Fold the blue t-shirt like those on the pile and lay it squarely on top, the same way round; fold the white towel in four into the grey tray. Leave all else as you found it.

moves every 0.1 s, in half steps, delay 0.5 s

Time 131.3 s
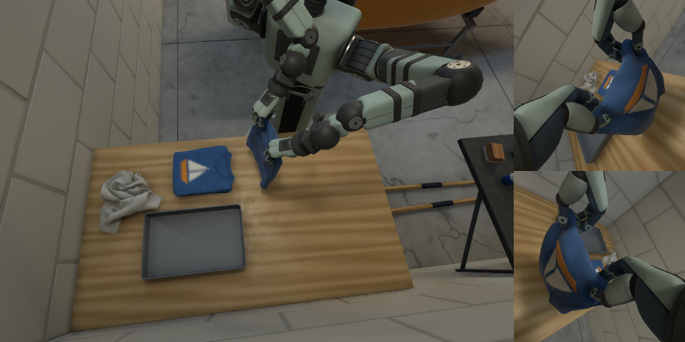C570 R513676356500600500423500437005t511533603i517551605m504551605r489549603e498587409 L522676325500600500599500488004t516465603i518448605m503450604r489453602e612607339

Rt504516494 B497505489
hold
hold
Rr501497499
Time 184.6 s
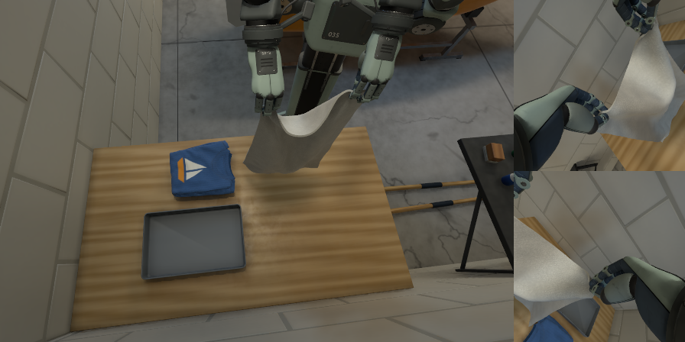C570 R512606322499600500513500401000t513538602i518543604m503547605r490542602e501562418 L558606332499600500514500599000t512462602i518451604m503450604r489453602e615563391

hold
hold
hold
hold
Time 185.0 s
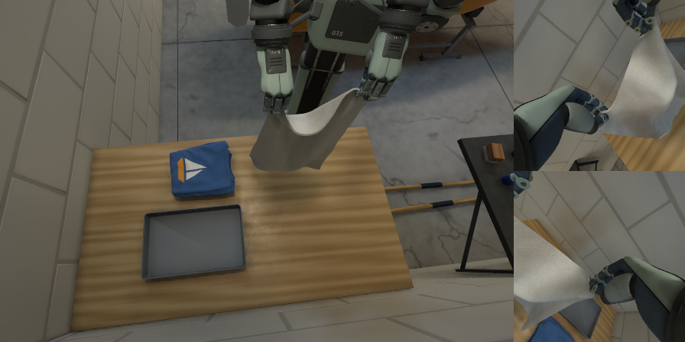C570 R514606322500600500514500401000t513538602i518543604m503547605r490542602e504562419 L560606332500600500513500599000t512462602i518451604m503450604r489453602e619563393

hold
hold
hold
hold
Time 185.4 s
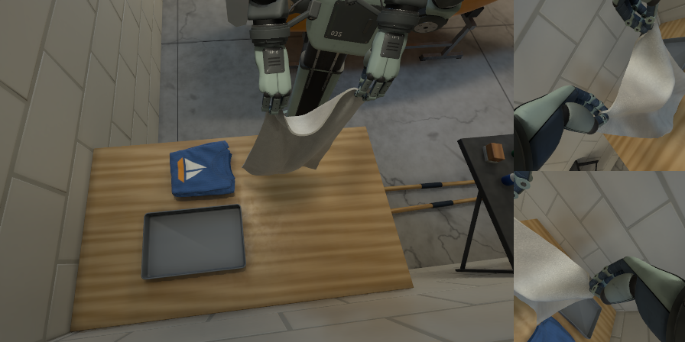C570 R514606323500600500514500401000t513538602i518543604m503547605r490542602e504562419 L560606333500600500513500599000t512462602i518451604m503450604r489453602e619562393

hold
hold
hold
hold
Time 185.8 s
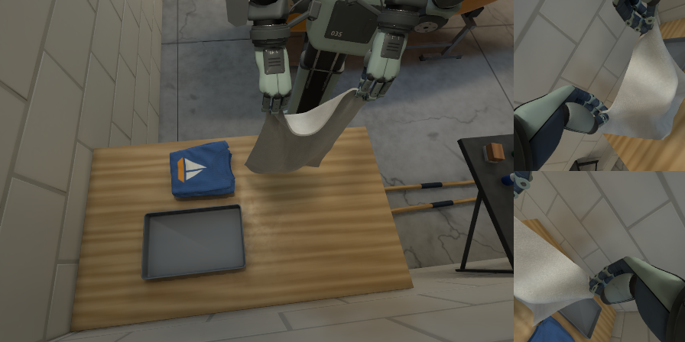C570 R513606322500600500514500401000t513538602i518543604m503547605r490542602e504562419 L560606332500600500513500599000t512462602i518451604m503450604r489453602e619563393

hold
hold
hold
hold
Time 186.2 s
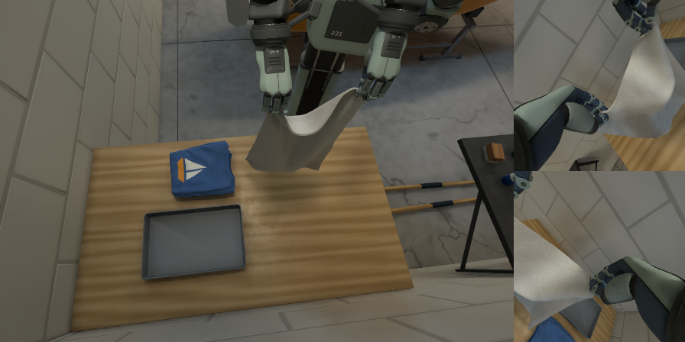C570 R514606323500600500514500401000t513538602i518543604m503547605r490542602e504562419 L560606333500600500513500599000t512462602i518451604m503450604r489453602e619563393

hold
hold
hold
hold
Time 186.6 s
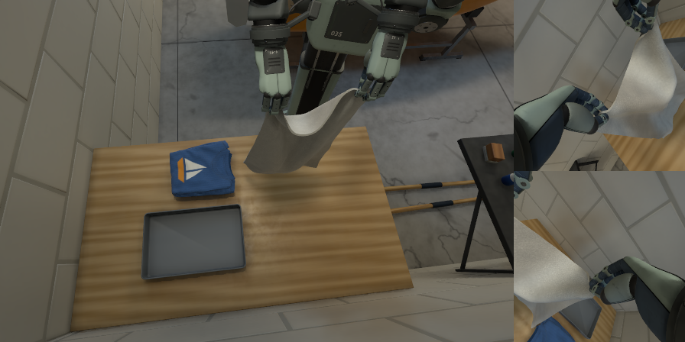C570 R514606322500600500514500401000t513538602i518543604m503547605r490542602e504562419 L560606332500600500513500599000t512462602i518451604m503450604r489453602e619563393

hold
hold
hold
hold
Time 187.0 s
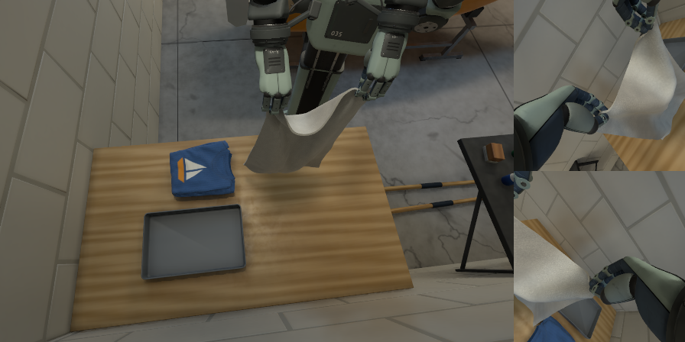C570 R514606323500600500514500401000t513538602i518543604m503547605r490542602e504562419 L560606333500600500513500599000t512462602i518451604m503450604r489453602e619563393

hold
hold
hold
hold
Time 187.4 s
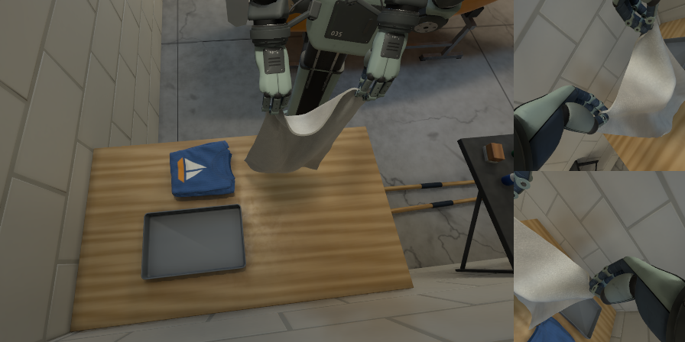C570 R514606322500600500514500401000t513538602i518543604m503547605r490542602e504562419 L560606332500600500513500599000t512462602i518451604m503450604r489453602e619563393

hold
hold
hold
hold
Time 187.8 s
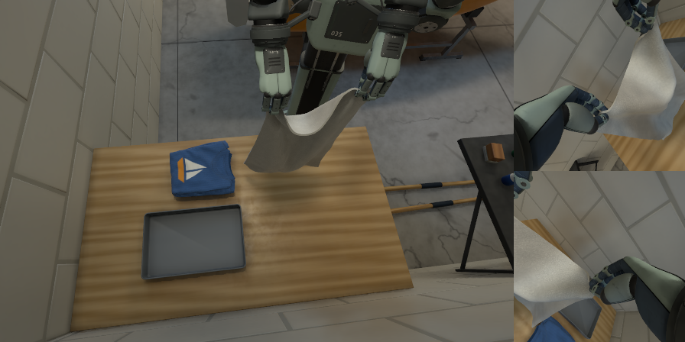C570 R514606322500600500514500401000t513538602i518543604m503547605r490542602e504562419 L560606333500600500513500599000t512462602i518451604m503450604r489453602e619563393

hold
hold
hold
hold
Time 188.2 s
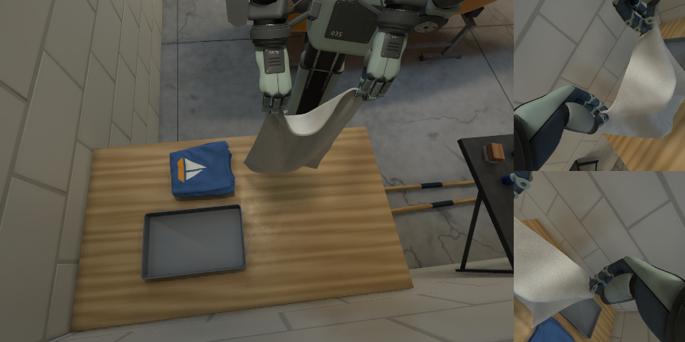C570 R514606322500600500514500401000t513538602i518543604m503547605r490542602e504562419 L560606333500600500513500599000t512462602i518451604m503450604r489453602e619563393

hold
hold
hold
hold
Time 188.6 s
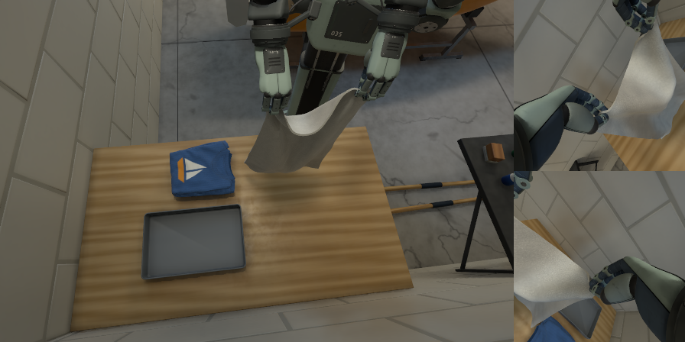C570 R514606322500600500514500401000t513538602i518543604m503547605r490542602e504562419 L560606333500600500513500599000t512462602i518451604m503450604r489453602e619563393

hold
hold
hold
hold
hold
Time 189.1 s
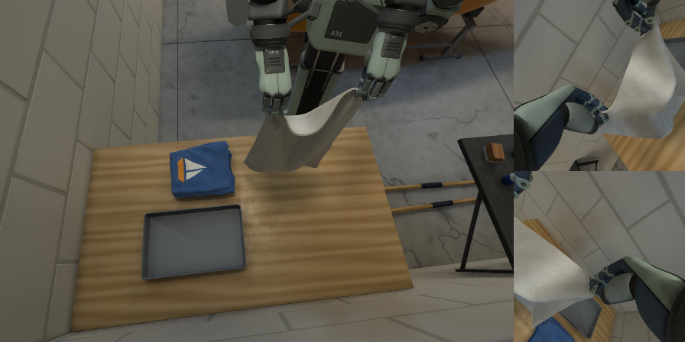C570 R514606322500600500514500401000t513538602i518543604m503547605r490542602e504562419 L560606333500600500513500599000t512462602i518451604m503450604r489453602e619563393

hold
hold
hold
hold
hold
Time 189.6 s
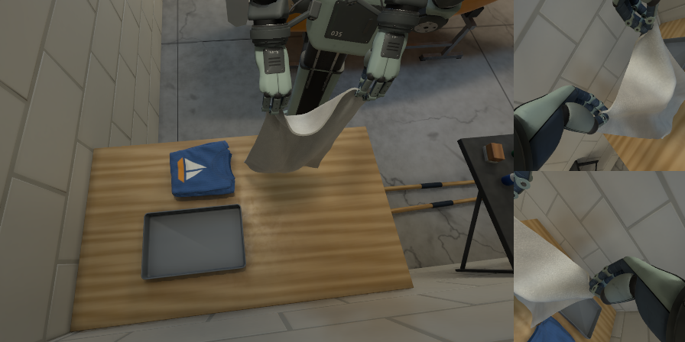C570 R514606322500600500514500401000t513538602i518543604m503547605r490542602e504562419 L560606333500600500513500599000t512462602i518451604m503450604r489453602e619563393

hold
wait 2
R515504519500502500500 L519504512500502500500
R525512537500506500500 L535508521
R533512548500506500500 L545508527498504500500
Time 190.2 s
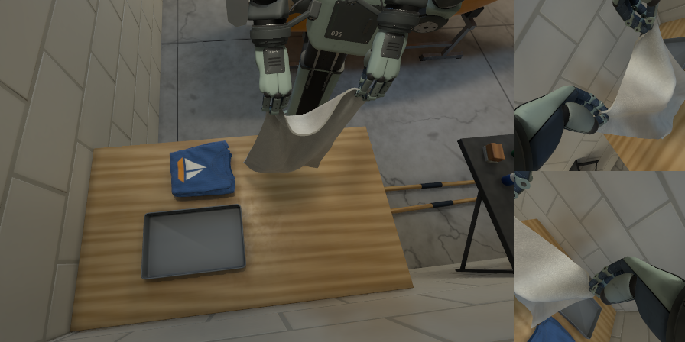C570 R514606322500600500514500401000t513538602i518543604m503547605r490542602e504562419 L560606333500600500513500599000t512462602i518451604m503450604r489453602e619563393

R533512548500506500500e490496529 L546508529
R531512544500506500500e475506518 L543508527500504500500
R528514543500506500500e467512510 L540510522
R526514541500506500500e469512507 L537512520502502500500
R528514543500508500500e473512506 L538510522500504500500
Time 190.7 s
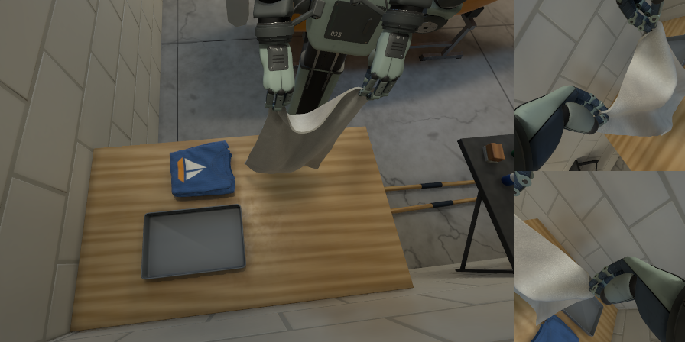C570 R516608327500600500511500401000t513538602i518543604m503547605r490542602e504561422 L564607335500600500514500599000t512462602i518451604m503450604r489453602e624562393

R531514544500506500500e479510505 L541508526
R531514546500506500500e483508506 L543508527500504500500
R531512546500506500500e487506505 L541510528
R529512545502506500500e490506502 L541510526500502500500
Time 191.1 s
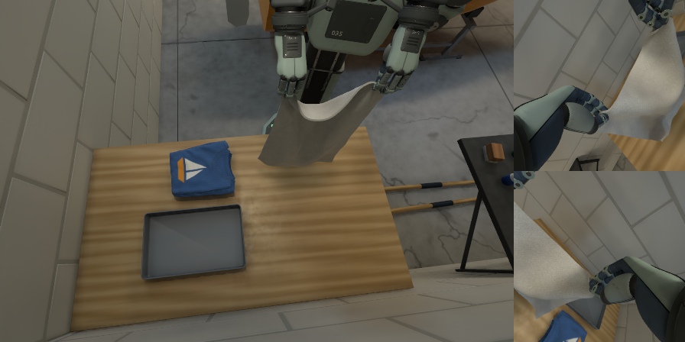C570 R523611336500600500507500400000t513538602i518543604m503547605r490542602e499561428 L573609340500600500517500599000t512462602i518451604m503450604r489453602e635561394

R528514543502506500500e492504502 L540510524500504500500
R528514543500506500500e494502501 L540510522
R529514545500506500500e497500503 L540510524500504500500
R529514545500506500500e500500502 L541510526
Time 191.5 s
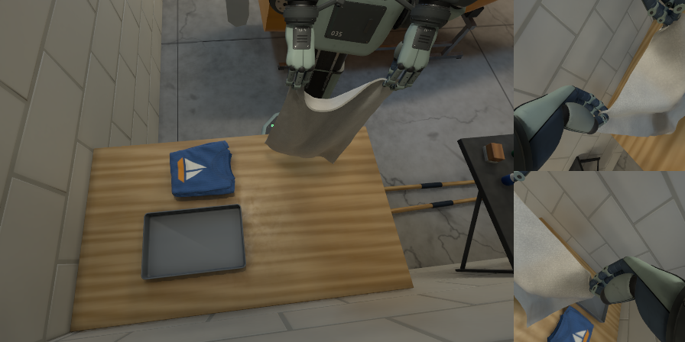C570 R529614345500600499502499400000t513538602i518543604m503547605r490542602e494564430 L581612345500600500520500598000t512462602i518451604m503450604r489453602e645561395

R529514545500506500500e502500502 L541510526500502498500
R526514543502506500500e503500495 L536508523500504498500
R516508527e503500493 L522504515
hold
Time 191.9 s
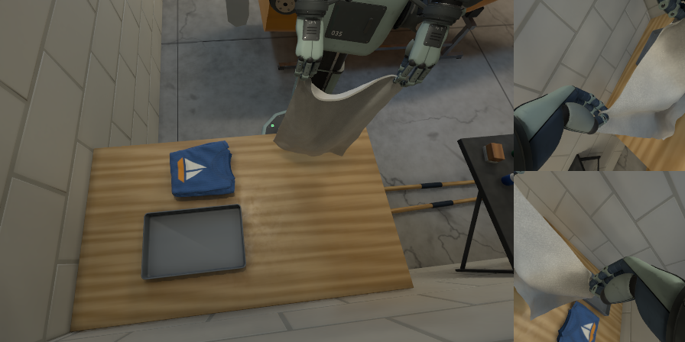C570 R535617354500600499498500400000t513538602i518543604m503547605r490542602e492565431 L589614349500600500522500598000t512462602i518451604m503450604r489453602e655563396

R500500500500500500500
hold
hold
hold
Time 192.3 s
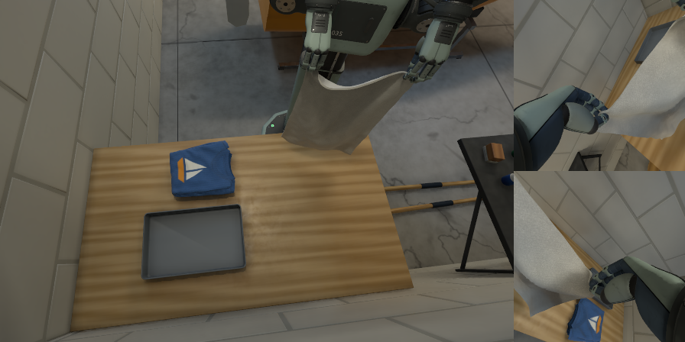C570 R540620363500600500493500400000t513538602i518543604m503547605r490542602e492565432 L597616354500600499524501597000t512462602i518451604m503450604r489453602e664565399

R501498506
R499498506 L501498506
hold
hold
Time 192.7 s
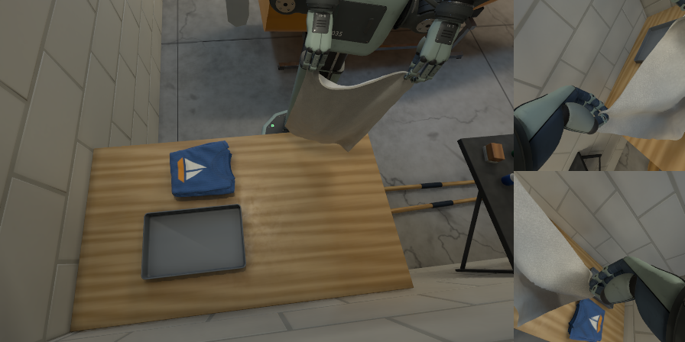C570 R540621362501600500493500400000t513538602i518543604m503547605r490542602e492564432 L597617354500600500524500597000t512462602i518451604m503450604r489453602e665566399

R500500502
hold
hold
hold
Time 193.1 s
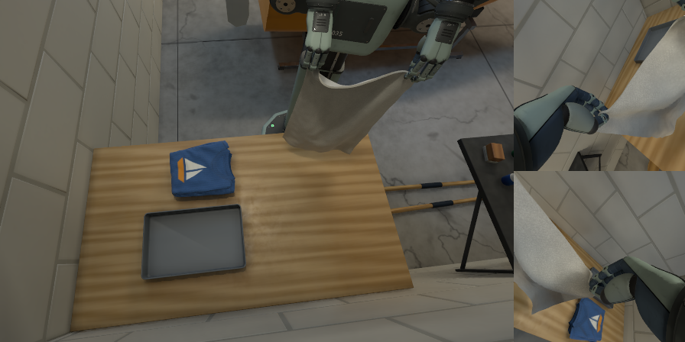C570 R540620363500600500493500400000t513538602i518543604m503547605r490542602e492565432 L597617354500600500524500597000t512462602i518451604m503450604r489453602e665566399

hold
hold
hold
hold
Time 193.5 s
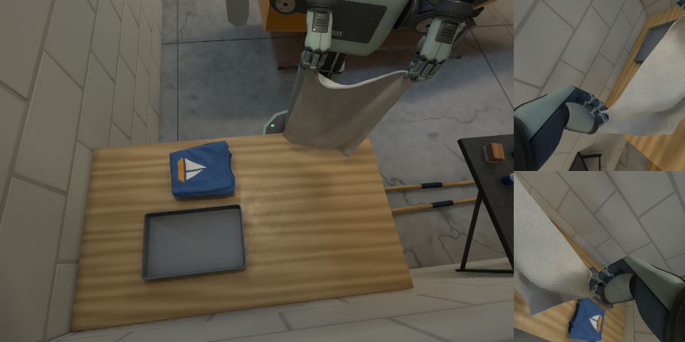C570 R540621363500600500493500400000t513538602i518543604m503547605r490542602e492565432 L597617354500600500524500597000t512462602i518451604m503450604r489453602e665566399

hold
hold
hold
hold
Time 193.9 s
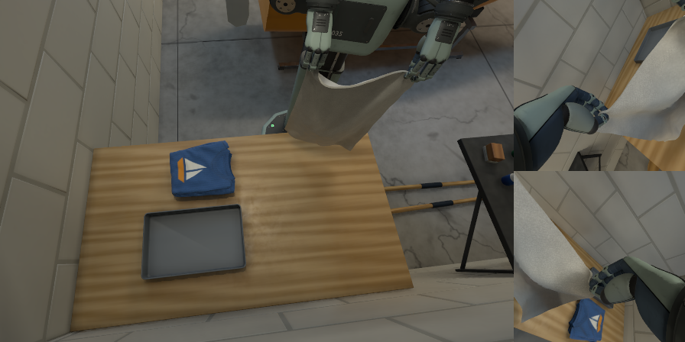C570 R540621363500600500493500400000t513538602i518543604m503547605r490542602e492565432 L597617354500600500524500597000t512462602i518451604m503450604r489453602e665566399

hold
hold
hold
hold
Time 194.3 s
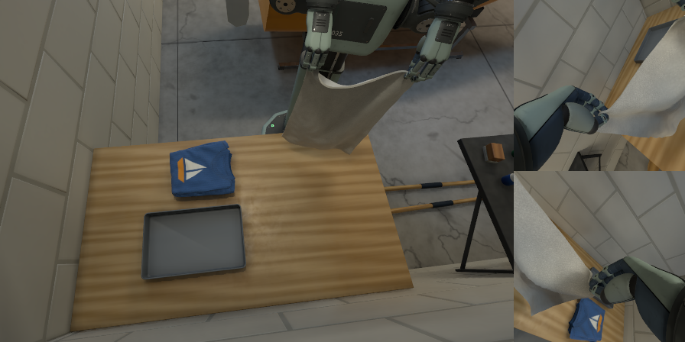C570 R540621363500600500493500400000t513538602i518543604m503547605r490542602e492565432 L597617354500600500524500597000t512462602i518451604m503450604r489453602e665566399

hold
hold
hold
hold
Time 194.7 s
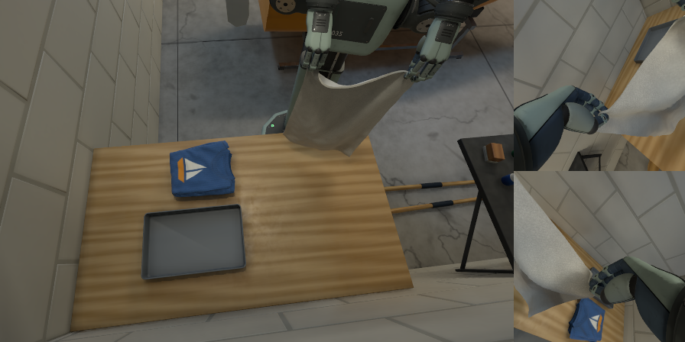C570 R540621363500600500493500400000t513538602i518543604m503547605r490542602e492565432 L597617354500600500524500597000t512462602i518451604m503450604r489453602e665566399

hold
hold
hold
hold
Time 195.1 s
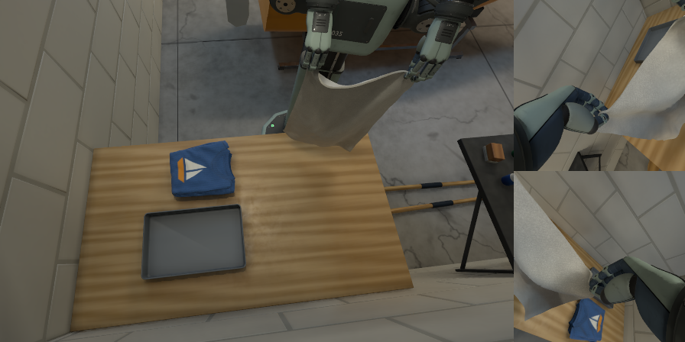C570 R540621363500600500493500400000t513538602i518543604m503547605r490542602e492565432 L597617354500600500524500597000t512462602i518451604m503450604r489453602e665566399

hold
hold
hold
hold
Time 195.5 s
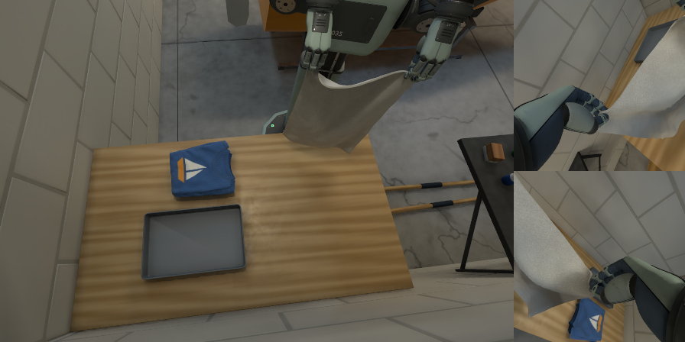C570 R540621363500600500493500400000t513538602i518543604m503547605r490542602e492565432 L597617354500600500524500597000t512462602i518451604m503450604r489453602e665566399

hold
hold
hold
hold
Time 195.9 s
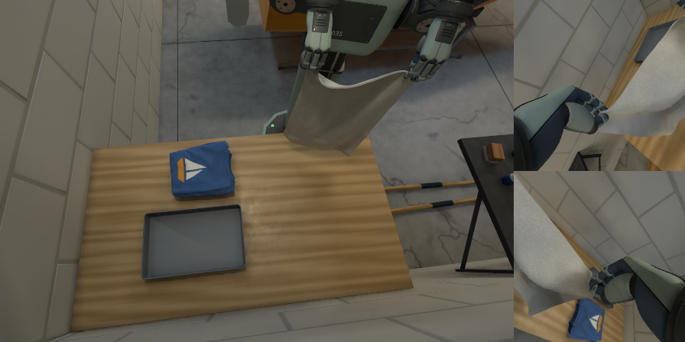C570 R540621363500600500493500400000t513538602i518543604m503547605r490542602e492565432 L597617354500600500524500597000t512462602i518451604m503450604r489453602e665566399

hold
hold
R497518497e491508479 L505516495
R494538491e485518460 L508532488
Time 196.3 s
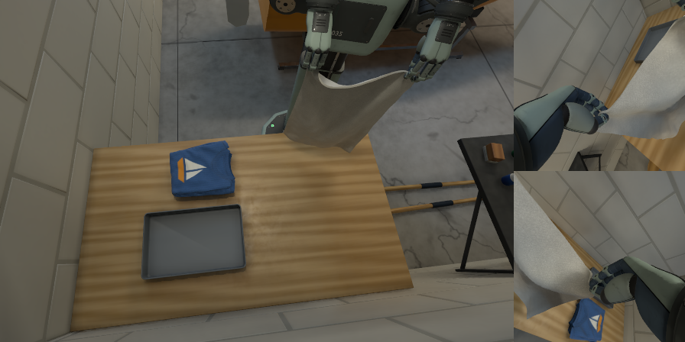C570 R540621363500600500493500400000t513538602i518543604m503547605r490542602e492565432 L597617354500600500524500597000t512462602i518451604m503450604r489453602e665566399

R493546485e481524453 L509540484
R493546485e483524455 L508542482
R493546487e487520462 L509540484500500502500
R493544489e495516468 L509538486
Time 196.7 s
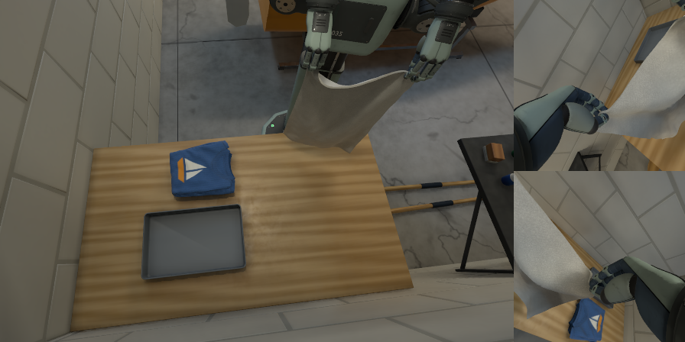C570 R540621363500600500493500400000t513538602i518543604m503547605r490542602e492565432 L597617354500600500525500597000t512462602i518451604m503450604r489453602e665566399

R494532481500500502500e500512471 L505528478502498500500
R493520471502500502500 L499518467
R492514463504500499500 L495514460504500499500
R491514461 L495514458
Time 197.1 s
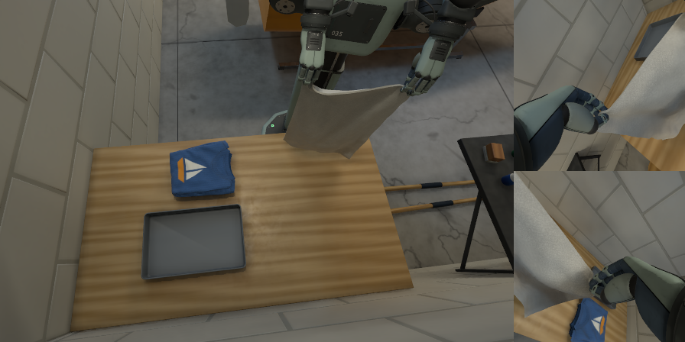C570 R539631360500600500493500400000t513538602i518543604m503547605r490542602e488569423 L599626350500600500525500597000t512462602i518451604m503450604r489453602e667568395

R491514461502500500500 L495516460504500499500
R493514463502500500500 L495514462
R494514464504500499500 L493512463502500500500
R494514464 L495514462502500502500
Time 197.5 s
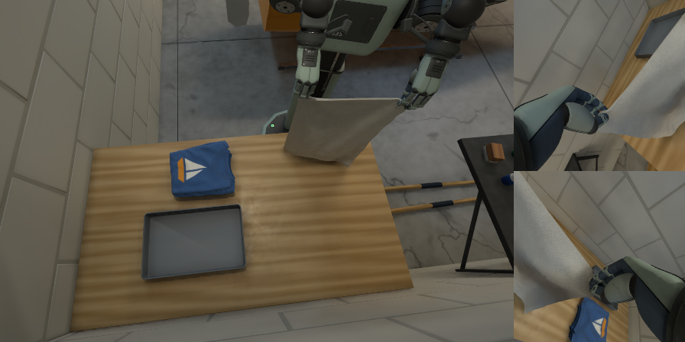C570 R537637354500600502493502400000t513538602i518543604m503547605r490542602e488572417 L600631344500600501524499597000t512462602i518451604m503450604r489453602e667571390

R492516463502500500500 L495518462502500502500
R493520463502500500500 L493520463502500500500
R493524463504500499500 L493522461504500499500
R493524463 L493524461504500499500
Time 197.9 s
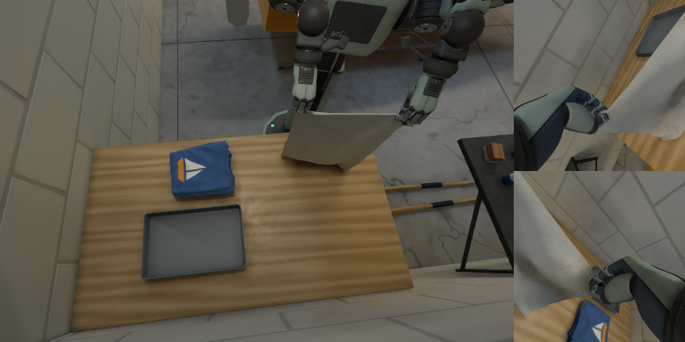C570 R535641345501600504493504400000t513538602i518543604m503547605r490542602e488574411 L598635335501600504524496597000t512462602i518451604m503450604r489453602e664573385

R494522464502500500500 L493524463
R494522464502500500500 L493522463502500500500e481520470
R496522464504500499500 L495522462504500499500
R495524462 L495524462
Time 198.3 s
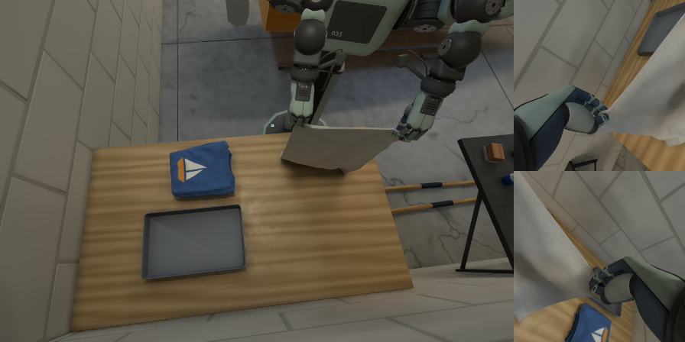C570 R534645337501600507493507400000t513538602i518543604m503547605r490542602e490576406 L597639326501600507524493597000t512462602i518451604m503450604r489453602e660575380

R494526464 L496526464
R494526466 L495526468
R495526468 L495526470
R495526470 L495528470
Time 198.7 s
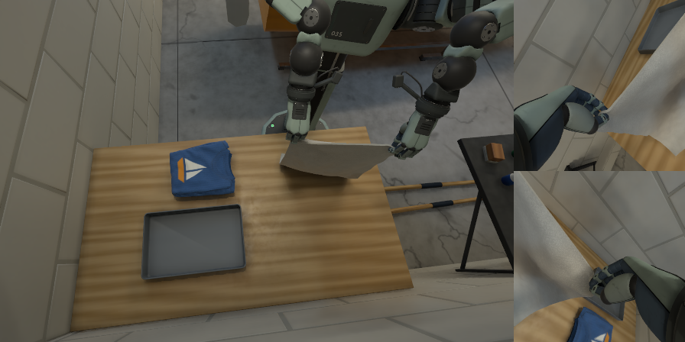C570 R533650329501600509493509401000t513538602i518543604m503547605r490542602e492579400 L595644317502600510524490597000t512462602i518451604m503450604r489453602e656578374

R495528470 L495528468
R495528468 L495528468
R495528468 L495528468
R495528468 L495526468
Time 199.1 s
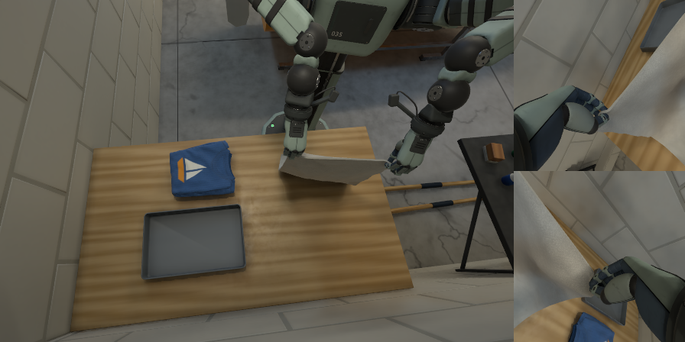C570 R531656320501599510493510401000t513538602i518543604m503547605r490542602e494583394 L594650309502599511524489597000t512462602i518451604m503450604r489453602e652582369

R495530470 L496530472
R496532474498500500500 L496532474
R496532474 L497532476498500502500
R496532474496500501500 L495532477496500501500
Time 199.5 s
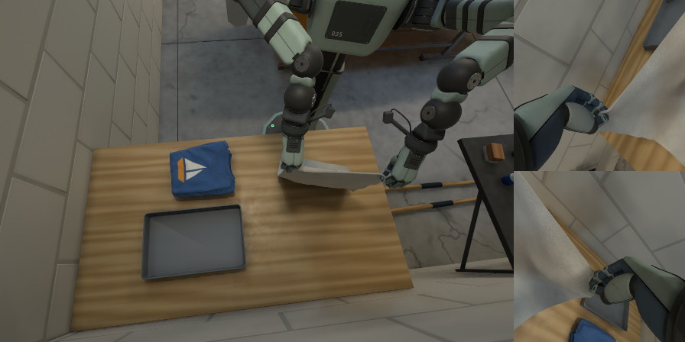C570 R530662313501599510493510401000t513538602i518543604m503547605r490542602e497587389 L593656302502599511524489596000t512462602i518451604m503450604r489453602e648586365

R496532474 L497534476
R494534475496502501500 L496534474496500501500
R496534474 L496534474
R496534474496500501500 L497534476496500501500
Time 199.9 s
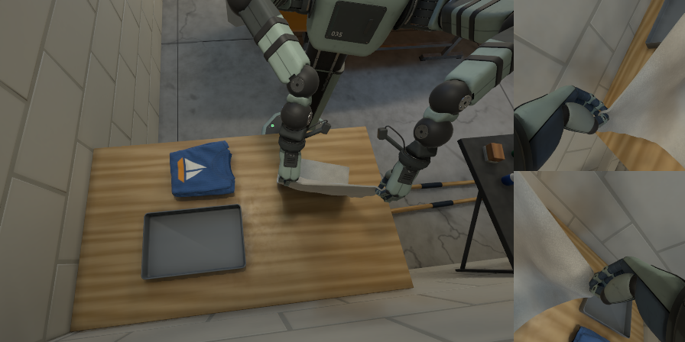C570 R529669306501599510493510401000t513538602i518543604m503547605r490542602e499592384 L592663295502599510524489596000t512462602i518451604m503450604r489453602e644590361

R497534480 L498534482496498501500
R497536486494500501500 L497536488494500501500
R497536488492500500500 L498536490492500502500
R497536488492500500500 L498536492494500501500e495536487
